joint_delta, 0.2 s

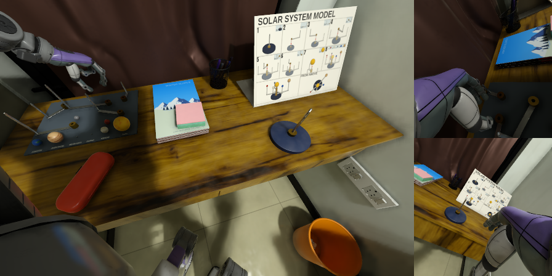R joints 129 111 -83 128 113 -50 -23, 399 -337 201, 21 15 -97, 79 56 26, 96, tips 15 -12 123, 21 106 124, 4 106 125, -13 107 122. L joints 101 107 -80 81 123 -49 -42, 378 625 97, 0 0 -100, -100 9 0, 33, tips 15 -23 124, 24 -70 125, 6 -71 125, -10 -41 66. Torso joints 298. Base. Head 30 55. Camera 182 36 418, 50 29 -82, 50 -87 0

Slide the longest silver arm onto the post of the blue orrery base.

R500500500500499500501500 L536447482394578379282500t500500500i500500500m500500500r500500500 B500500500
